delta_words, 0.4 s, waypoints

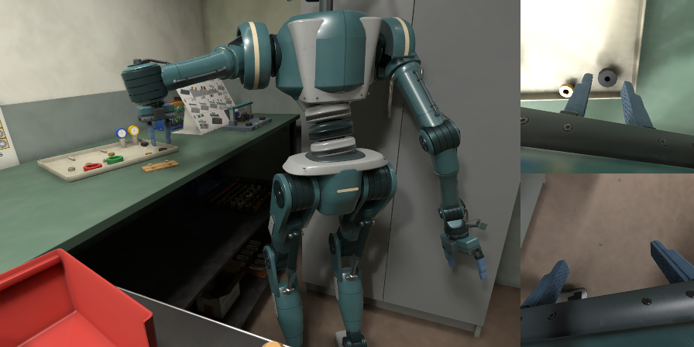R 662 687 856, 26 94 -23, 23 -29 -93, 110. L -349 230 1009, 1 100 0, 82 0 57, 39. Base. Camera 1181, -2 34 94, 100 5 0

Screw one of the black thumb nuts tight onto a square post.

R right 0 L down 22 away 1 tipaway 0 B500500500
